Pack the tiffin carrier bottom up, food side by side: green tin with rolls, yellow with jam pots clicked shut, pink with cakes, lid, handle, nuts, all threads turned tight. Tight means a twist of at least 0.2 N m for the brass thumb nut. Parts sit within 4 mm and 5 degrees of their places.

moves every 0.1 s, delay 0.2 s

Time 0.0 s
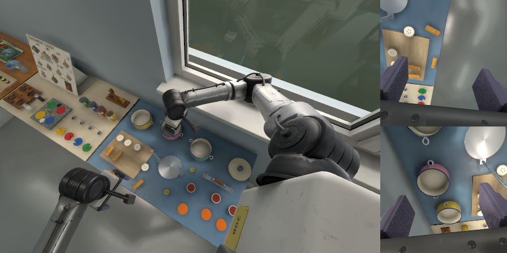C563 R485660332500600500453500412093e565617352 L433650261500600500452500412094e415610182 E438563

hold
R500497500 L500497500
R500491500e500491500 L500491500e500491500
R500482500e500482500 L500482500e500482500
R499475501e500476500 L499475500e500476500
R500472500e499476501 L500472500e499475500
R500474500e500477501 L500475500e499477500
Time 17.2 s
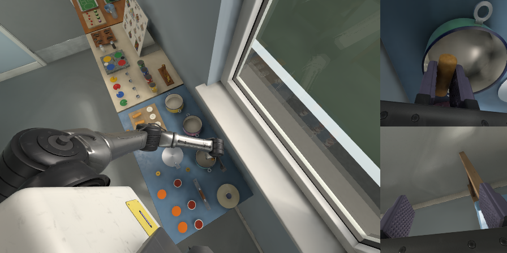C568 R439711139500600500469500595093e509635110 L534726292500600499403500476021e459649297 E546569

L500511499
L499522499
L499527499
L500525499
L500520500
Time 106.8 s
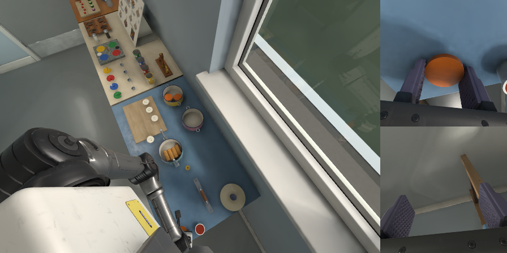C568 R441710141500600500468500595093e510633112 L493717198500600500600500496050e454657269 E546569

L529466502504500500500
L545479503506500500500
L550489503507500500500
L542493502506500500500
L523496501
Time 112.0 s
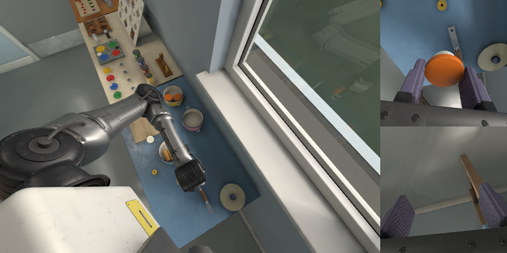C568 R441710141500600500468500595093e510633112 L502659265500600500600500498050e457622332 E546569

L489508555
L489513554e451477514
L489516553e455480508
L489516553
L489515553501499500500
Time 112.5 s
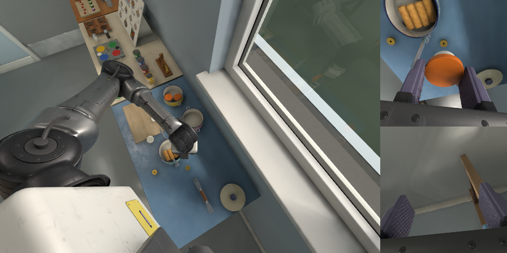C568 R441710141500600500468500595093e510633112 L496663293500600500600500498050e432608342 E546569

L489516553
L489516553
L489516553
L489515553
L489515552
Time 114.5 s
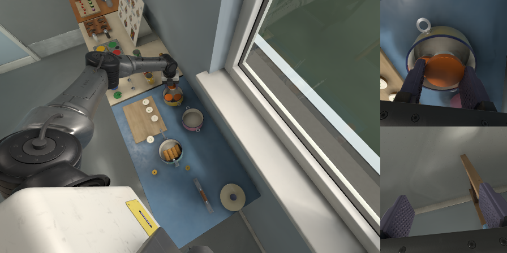C568 R441710141500600500468500595093e510633112 L475694396500600500600500501050e430603344 E546569

hold
L500511500
L499522499
L500528498
L501526499
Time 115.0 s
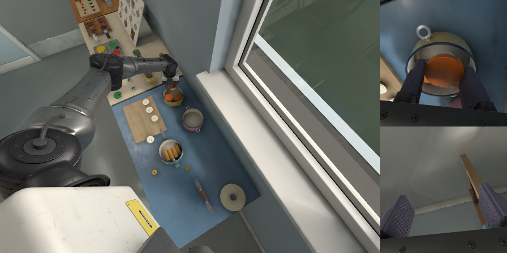C568 R441710141500600500468500595093e510633112 L475699396500600500600500501050e433607343 E546569

L501521501500500500500
L500515501
L500509500
L500505499500500500510
L500501500500500500504
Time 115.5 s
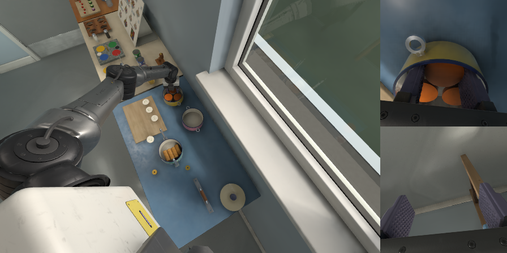C568 R441710141500600500468500595093e510633112 L475708396500600500600500501050e441614340 E546569

hold
hold
hold
hold
hold
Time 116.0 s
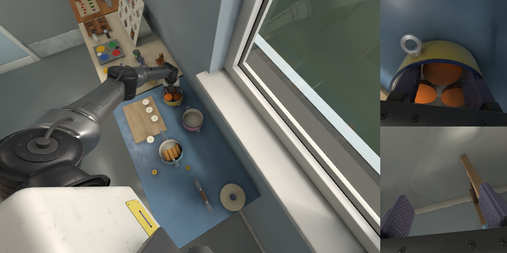C568 R441710141500600500468500595093e510633112 L475708396500600500600500501054e441614340 E546569

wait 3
Le500504497
Le499508495
hold
Le499509494
Le499511493
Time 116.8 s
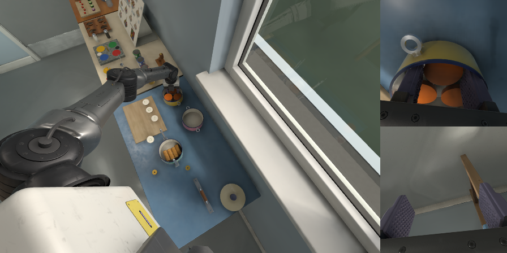C568 R441710141500600500468500595093e510633112 L475709396500600500600500501054e441616338 E546569

Le500511493
Le501509493
Le502509493
hold
hold
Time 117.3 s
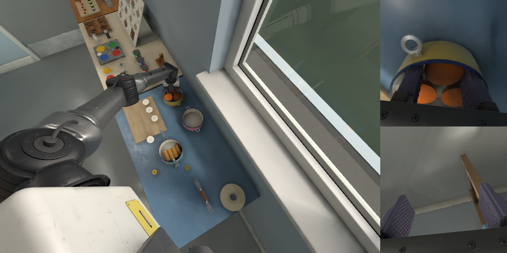C568 R441710141500600500468500595093e510633112 L475708396500600500600500501054e440620335 E546569

hold
L499482499
L497464499500498500470e463491505
L486461501500492500500
L477472501500485500500
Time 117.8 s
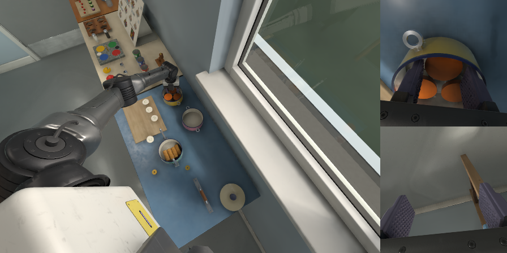C568 R441710140501600500468500595093e510633112 L475704396500600500600500501054e438620335 E546569

L472485499499481500500
L471494499499480500500
L471498499500480500500
L472498499500480500500
L474498500500483500500
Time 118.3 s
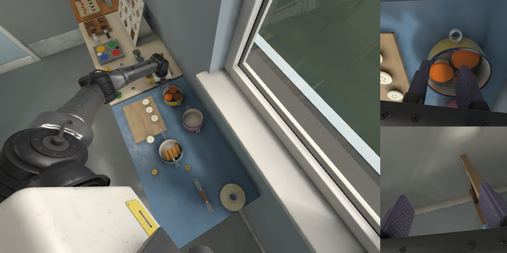C568 R441710141500600500468500595093e510633112 L461694396500600500594500533029e417615335 E546569

L480499500500487500500
L489499500500493500500
hold
hold
L500500500500500500500
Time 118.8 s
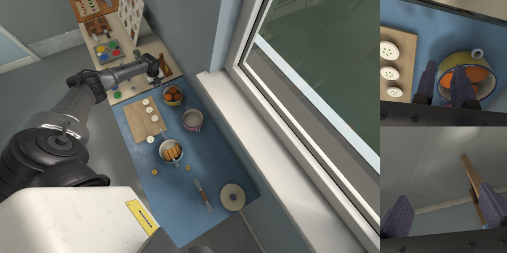C568 R441710141500600500468500595093e510633112 L453693396500600500586500551024e411614334 E546569

L501501498
L508506487500499500500
L515511475
L519514467
L519514467500499500500
L514516477
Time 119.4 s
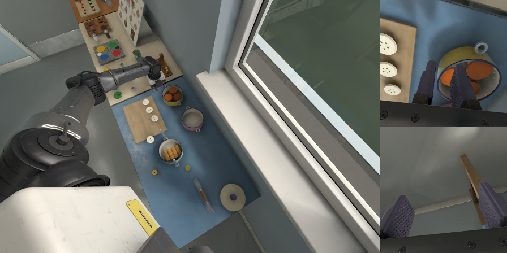C568 R441710141500600500468500595093e510633112 L457696389500600500586500551024e409616331 E546569

L507518488
L503519496
L501518499
L500512500
hold
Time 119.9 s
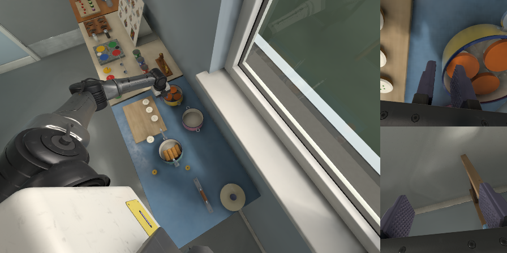C568 R441710141500600500468500595093e510633112 L462705380500600500585500552024e412621329 E546569

L500500500
L500500500500500500476
hold
hold
hold
hold
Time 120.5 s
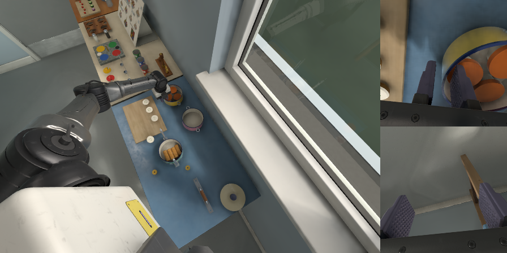C568 R441710141500600500468500595093e510633112 L462707380500600500585500552024e412621329 E546569

hold
hold
hold
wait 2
R500498500 L500498500
R500492500e500492500 L500491500e500491501
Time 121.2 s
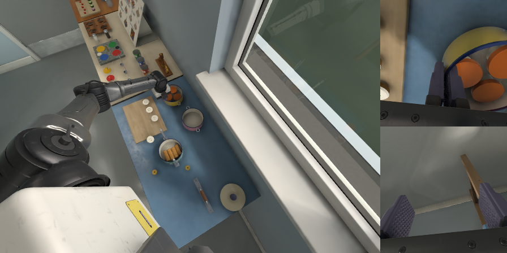C568 R441710141500600500468500595093e510633112 L462707380500600500585500552005e412621329 E546569

R500483500e500483500 L500482500e500482501
R500476500e500477500 L501474502e498475501
R500473501e501476498 L500471501e496474501
R500475500e500477499 L500473500e497475501
R500477500e500477500 L500475500e498476500
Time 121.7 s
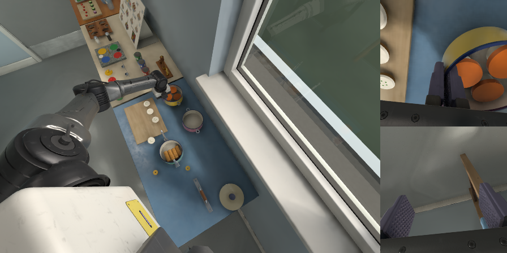C568 R437709143500600500470500595093e506633113 L462706382499600500586501551005e411621332 E546569

R500480500e500478501 L501478501e500478500
R500484500e499480502 L501483501e503481499
R500492501e499488502 L500491500e503489499
hold
hold
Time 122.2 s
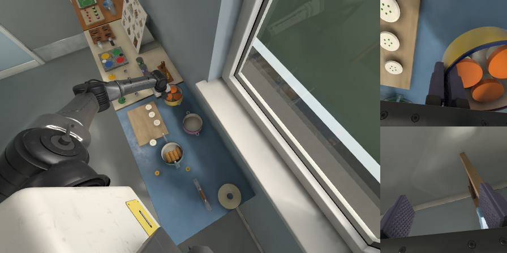C569 R435712136500600500468500595093e505635108 L454709375499600500585501553005e406623324 E546569

L500499501
hold
L501498499
L505492485
L509486469501501499500
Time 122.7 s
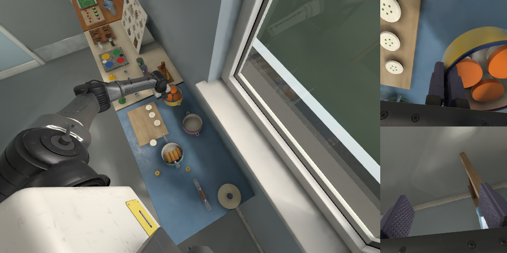C569 R435713136500600500468500595093e505636108 L455711375499600500585501553005e405625324 E546569

L513482457
L515481453500502499500
L516479451
L516479450499502500500
L516479450
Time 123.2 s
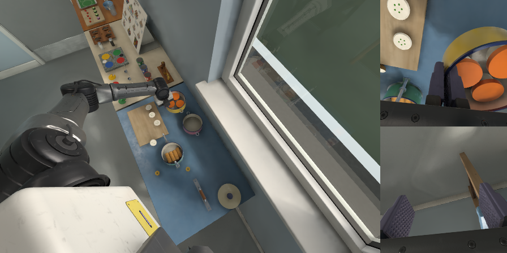C569 R435713136500600500468500595093e505636108 L461702355500600501586500551005e395621321 E546569

L516480450500501499500
L516480450500501499500
L516480450500502499500
L516479451
L516479450499502499500
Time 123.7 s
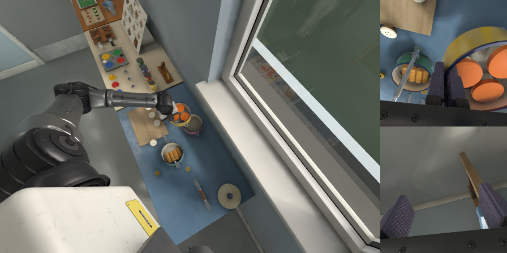C569 R435713136500600500468500595093e505636108 L469692329500600501587500549005e392621319 E546569

L513480450499502500500
L510480450500502500500
L500481450500502499500
L487484452500502499500
L471488458500502500500
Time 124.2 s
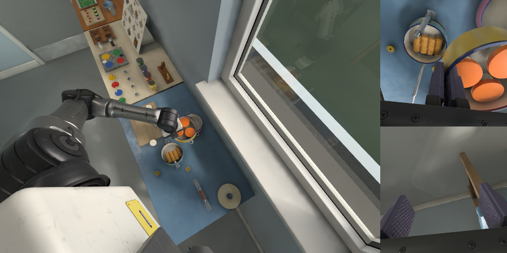C569 R435713136500600500468500595093e505636108 L475681303500600501589499546005e394627316 E546569

L461492466500502500500
L460496476
L465498484
L479499492500501500500
hold
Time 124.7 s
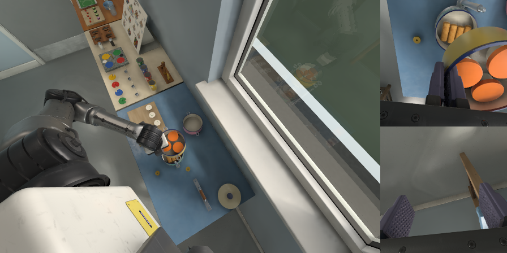C569 R435713136500600500468500595093e505636108 L457678287500600501590499544005e381619313 E546569

hold
hold
L500514500500500499500e498506493
L500527500
L499533499500500499500
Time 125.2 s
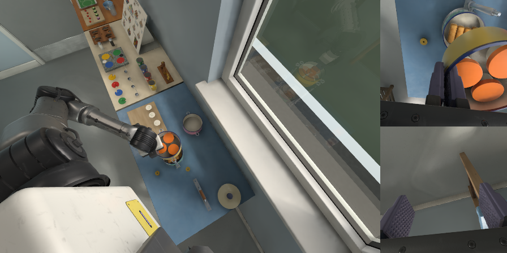C569 R435713136500600500468500595093e505636108 L455680286500600501590499543005e379618312 E546569

L500529500
L500522500
L500515500
L500507500
R500500500
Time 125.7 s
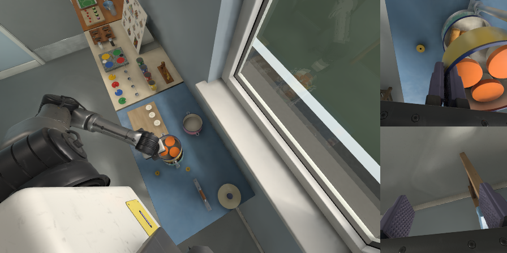C569 R435713136500600500468500595093e505636108 L455694285501600500590499543005e380623308 E546569

hold
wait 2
L500515501
L500531501
L500540500
L501537499
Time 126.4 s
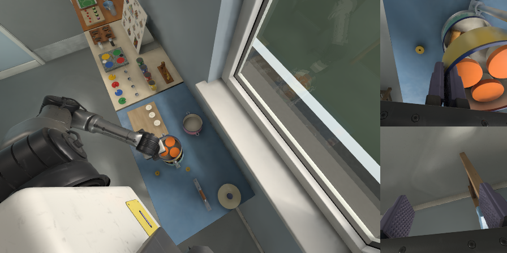C569 R435713136500600500468500595093e505636107 L455696286501600500590499543005e380624307 E546569

L500530500
L500522500
L500512501
L500506501500500500517
hold
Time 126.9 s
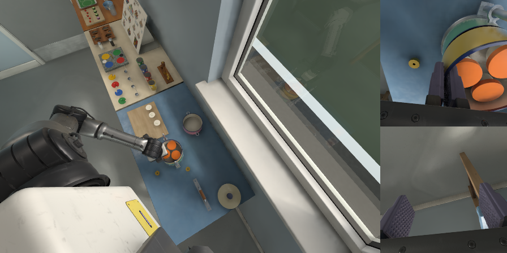C569 R435713136500600500468500595093e505636107 L455714285501600500590499543005e384631302 E546569

hold
hold
hold
hold
hold
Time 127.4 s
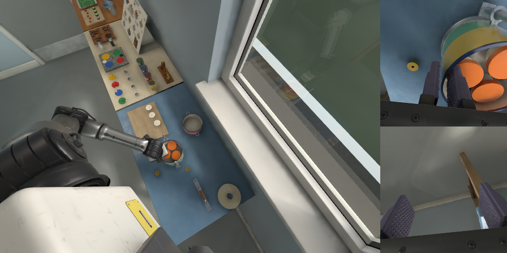C569 R435713136500600500468500595093e505636107 L455715286501600500590499543022e384632302 E546569

hold
L500481500
L498463502501499500532
L490464513502496500500
L481480524503493500500
L475506532504491500497
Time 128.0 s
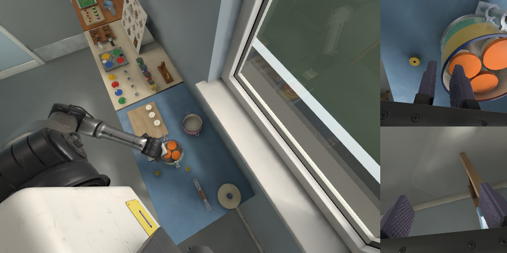C569 R435713136500600500468500595093e505636108 L455706286501600501590498544022e381626305 E546569

L474527534505489499500
L474538534506488499500
L475538533506488499509
L478534530505490499500
L482527524504492500500
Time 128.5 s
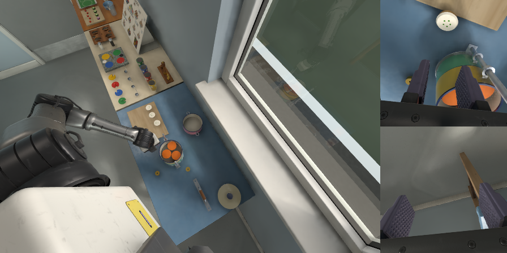C569 R435713136500600500468500595093e505636107 L442715303501600510580494560031e376621306 E546569

L489515513502495500500
L496505505501498500500
hold
hold
hold
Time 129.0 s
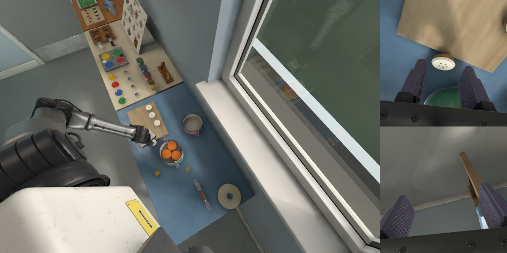C569 R435713136500600500468500595093e505636107 L435724311500599514573490567053e376622305 E546569

hold
L500500499503496498500
L499500497506492496500
L498500495508489494500
L497500496508488494500
L497500498507489495500
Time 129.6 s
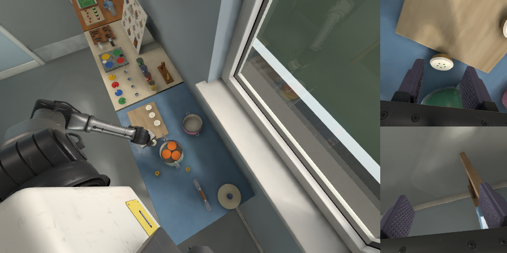C569 R435713136500600500468500595093e505636107 L435724311502598518569486570053e375623302 E546569

L498501499505492496500
hold
L500500499501499499500
hold
hold
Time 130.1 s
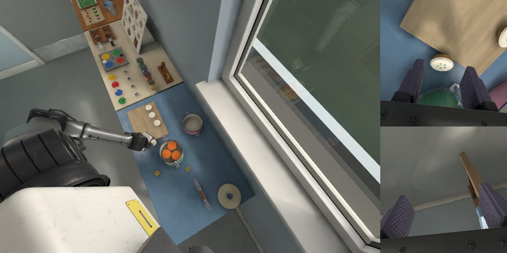C569 R435713136500600500468500595093e505636107 L434724309506596529556473578053e372624296 E546569

L507513499
L514526499
L514529499
L508523502
L501513503
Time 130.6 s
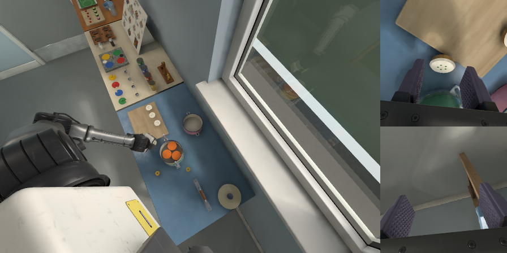C569 R435713136500600500468500595093e505636107 L438731309506595529556472578053e377632292 E546569

hold
hold
L500499500500500500487
hold
hold
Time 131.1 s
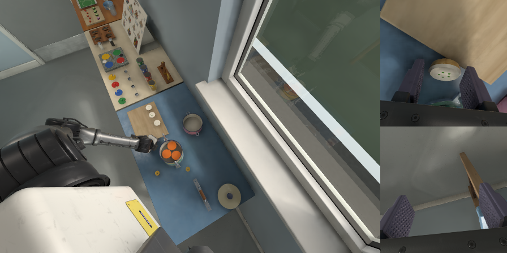C569 R435713136500600500468500595093e505636107 L439736310506595529556472578053e379634292 E546569

hold
hold
hold
L499482495500499500497
L498463490500499500490
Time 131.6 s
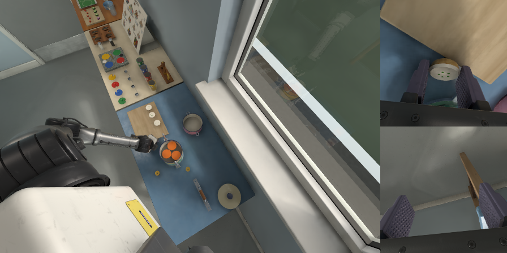C569 R435713136500600500468500595093e505636107 L439735310506595529556472578041e379634292 E546569

L497450491499499500500
L498463496499500500504
L500483500
hold
hold
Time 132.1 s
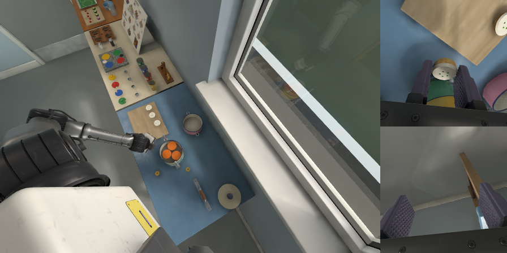C569 R435713136500600500468500595093e505636107 L438719307506596529555473579033e371624296 E546569

L500500500
hold
hold
L500497500
L499481499
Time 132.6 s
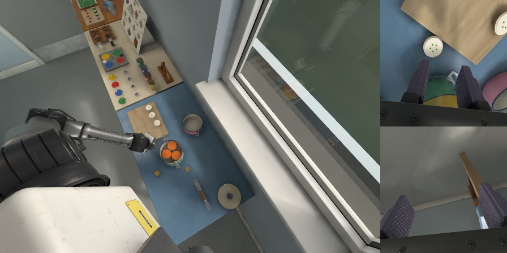C569 R435713136500600500468500595093e505636107 L438719307506596528555473579040e371624296 E546569

L499467501499499500500
R500500501 L501471521497498500500
L505486543496497500500
L508496557496497500500
L508499558495497501500
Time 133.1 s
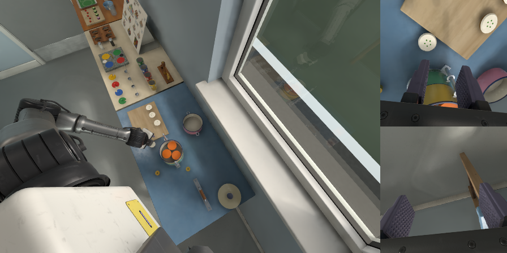C569 R435713136500600500468500595093e505636108 L439708312506596526554475581040e369617301 E546569

L510500556495497501500
L515501555495497500500
L524504549494496500500
L535506540494496501500
L547509524494496501500
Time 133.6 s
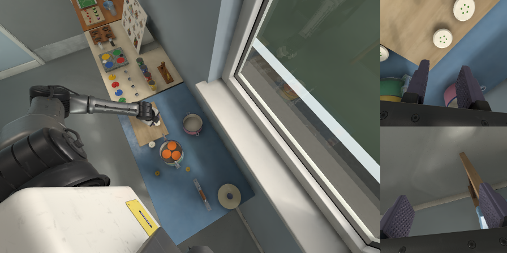C569 R435713136500600500468500595093e505636107 L446709343503599517548484586040e381617314 E546569

L554511509494496501500
L556513497495496501500
L556513491496497501500
L555513489496497501500
L554512488496497501500
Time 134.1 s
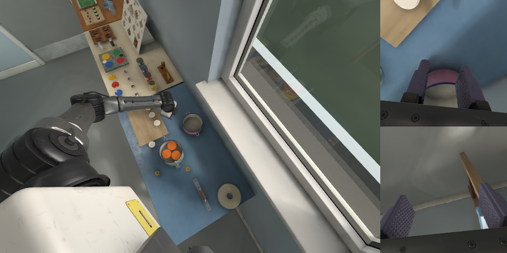C569 R435713136500600500468500595093e505636107 L473715348501600506543494590040e405633315 E546569

L548510490496497501500
L539508491497498500500
L522505495498499500500
hold
hold
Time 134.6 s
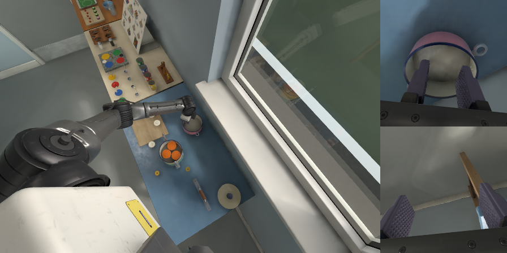C569 R435713136500600500468500595093e505636107 L495720344500600500539500592040e426641313 E546569

hold
hold
hold
L500500500
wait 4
L484500505500505500514
L467500510500511500500
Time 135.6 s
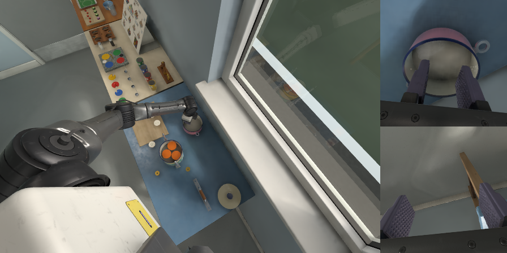C569 R435713136500600500468500595093e505636107 L495720344500600500539500592040e426641313 E546569

L452500511500515500500
L450500508500517500500
L449500501500518500500
L449501495500518500500
L450501487500517500500
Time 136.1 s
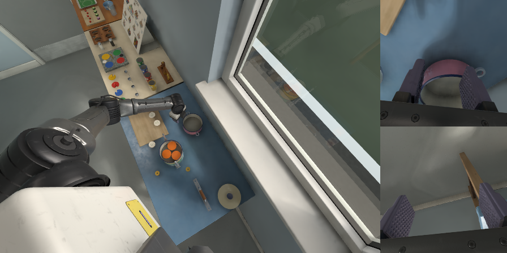C569 R435713136500600500468500595093e505636107 L473719347500600500561500579054e408634316 E546569

L452501481500517500500
L455501475500517500500
L458502470500518500500
L464505465499518500500
L470507461499518500500
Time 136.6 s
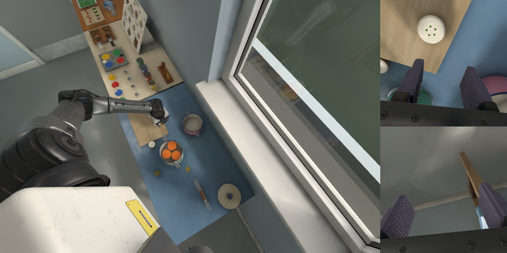C569 R435713136500600500468500595093e505636107 L451720338500600501581500559054e392625315 E546569

L476510457500517500500
L480511455500516500500
L486511459500514500500
L491508469500511500500
L496505482500506500500
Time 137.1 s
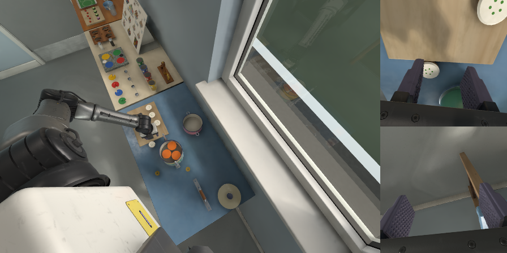C569 R435713136500600500468500595093e505636107 L437725315500600501596500529054e380620311 E546569

hold
L500500499499501500500
hold
L499500500500500500500
hold
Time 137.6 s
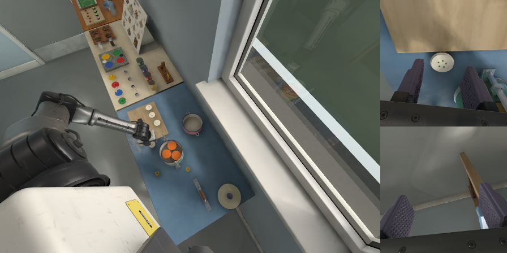C569 R435713136500600500468500595093e505636107 L435726310500600500597500523054e379620310 E546569

L500500500
L501502499
L502513493
L503524486
L503527487
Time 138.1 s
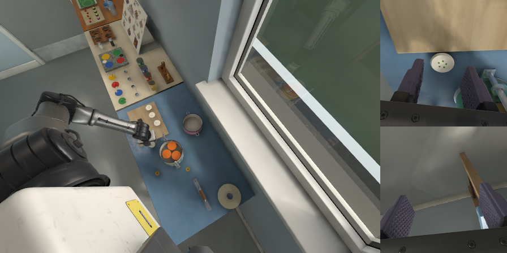C569 R435713136500600500468500595093e505636107 L435727310500600500597500523054e379621309 E546569

L502523493
L500513499
hold
hold
L500500500500500500485
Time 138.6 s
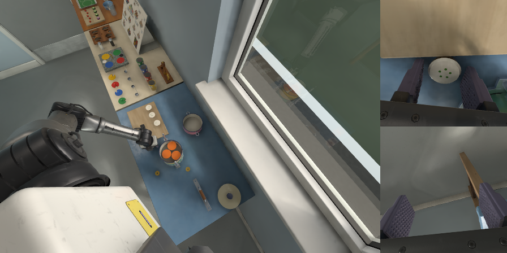C569 R435713136500600500468500595093e505636107 L436737306500600500597500523054e383629304 E546569

hold
hold
hold
hold
hold
hold
